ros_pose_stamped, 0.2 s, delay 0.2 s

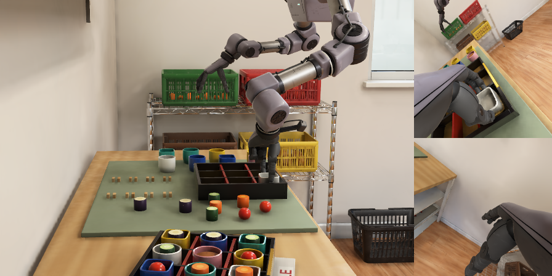R 340 -380 190, 0 0 -100, 100 0 0, 96, tips 15 -12 123, 26 105 124, 5 106 125, -16 106 122, -40 102 103. L 260 549 71, -1 0 -100, 1 100 0, 47, tips 15 -15 125, 23 -77 125, 5 -77 125, -12 -43 56, -28 -40 51. Base. Camera 535 2062 478, -7 -98 -20, -100 7 0
right_pose: {position: {x: 0.3402, y: -0.3796, z: 0.1900}, orientation: {x: 0.707, y: 0.707, z: 0.000, w: 0.000}}
right_gripper: {position: 0.0960}
right_thumb: {thumb_x: 0.0150, thumb_y: -0.0121, thumb_z: 0.1231}
right_index: {index_x: 0.0259, index_y: 0.1054, index_z: 0.1244}
right_middle: {middle_x: 0.0050, middle_y: 0.1063, middle_z: 0.1253}
right_ring: {ring_x: -0.0161, ring_y: 0.1062, ring_z: 0.1217}
right_little: {little_x: -0.0397, little_y: 0.1020, little_z: 0.1032}
left_pose: {position: {x: 0.2600, y: 0.5487, z: 0.0707}, orientation: {x: -0.007, y: -1.000, z: -0.002, w: 0.003}}
left_gripper: {position: 0.0474}
left_thumb: {thumb_x: 0.0155, thumb_y: -0.0148, thumb_z: 0.1245}
left_index: {index_x: 0.0232, index_y: -0.0771, index_z: 0.1254}
left_middle: {middle_x: 0.0050, middle_y: -0.0771, middle_z: 0.1253}
left_ring: {ring_x: -0.0118, ring_y: -0.0432, ring_z: 0.0560}
left_little: {little_x: -0.0278, little_y: -0.0402, little_z: 0.0505}
base: {forward: 0.0000, left: 0.0000, turn_left: 0.000}

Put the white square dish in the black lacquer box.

left_pose: {position: {x: 0.2611, y: 0.5496, z: 0.0717}, orientation: {x: -0.007, y: -1.000, z: -0.002, w: 0.003}}
left_gripper: {position: 0.0493}
left_thumb: {thumb_x: 0.0154, thumb_y: -0.0136, thumb_z: 0.1245}
left_index: {index_x: 0.0232, index_y: -0.0777, index_z: 0.1258}
left_middle: {middle_x: 0.0050, middle_y: -0.0782, middle_z: 0.1253}
left_ring: {ring_x: -0.0117, ring_y: -0.0432, ring_z: 0.0560}
left_little: {little_x: -0.0276, little_y: -0.0403, little_z: 0.0505}
base: {forward: 0.0001, left: 0.0001, turn_left: 0.000}
